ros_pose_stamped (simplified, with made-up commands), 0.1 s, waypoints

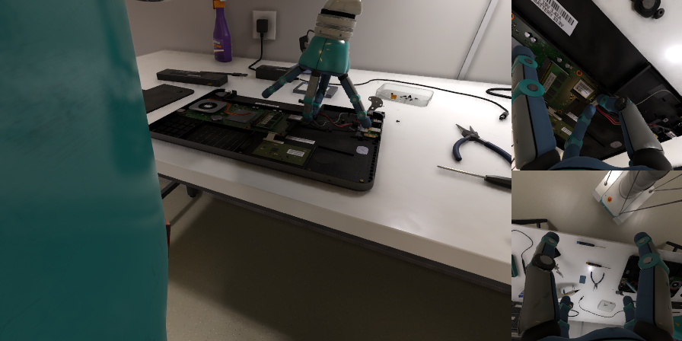R 418 22 316, 0 0 -100, 0 100 0, 126, tips 0 -73 123, 72 0 123, 0 72 123, -72 0 123. L 433 416 23, -17 2 -99, 85 52 -13, 7, tips 0 9 124, 96 0 109, 0 -11 124, -96 0 109. Camera 121 76 211, 41 71 -57, 87 -50 0
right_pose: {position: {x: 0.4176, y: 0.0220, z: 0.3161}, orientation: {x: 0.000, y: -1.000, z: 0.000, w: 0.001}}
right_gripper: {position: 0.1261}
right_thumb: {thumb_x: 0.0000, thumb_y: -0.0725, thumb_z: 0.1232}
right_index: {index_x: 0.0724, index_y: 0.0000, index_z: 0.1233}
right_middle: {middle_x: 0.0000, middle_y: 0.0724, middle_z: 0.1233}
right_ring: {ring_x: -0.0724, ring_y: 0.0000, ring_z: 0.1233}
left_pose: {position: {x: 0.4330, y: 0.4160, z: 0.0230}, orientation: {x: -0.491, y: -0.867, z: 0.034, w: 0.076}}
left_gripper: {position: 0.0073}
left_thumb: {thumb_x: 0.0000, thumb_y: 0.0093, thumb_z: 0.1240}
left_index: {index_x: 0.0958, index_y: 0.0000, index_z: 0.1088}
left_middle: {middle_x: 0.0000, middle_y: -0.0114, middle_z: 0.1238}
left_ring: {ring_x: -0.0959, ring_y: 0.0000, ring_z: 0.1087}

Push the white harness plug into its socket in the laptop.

right_pose: {position: {x: 0.4182, y: 0.0221, z: 0.3160}, orientation: {x: 0.000, y: -1.000, z: -0.001, w: 0.000}}
left_pose: {position: {x: 0.4329, y: 0.4163, z: 0.0212}, orientation: {x: -0.490, y: -0.868, z: 0.034, w: 0.076}}
left_gripper: {position: 0.0000}
left_thumb: {thumb_x: 0.0000, thumb_y: 0.0065, thumb_z: 0.1225}
left_index: {index_x: 0.0926, index_y: 0.0000, index_z: 0.1116}
left_middle: {middle_x: 0.0000, middle_y: -0.0063, middle_z: 0.1208}
left_ring: {ring_x: -0.0908, ring_y: 0.0000, ring_z: 0.1128}
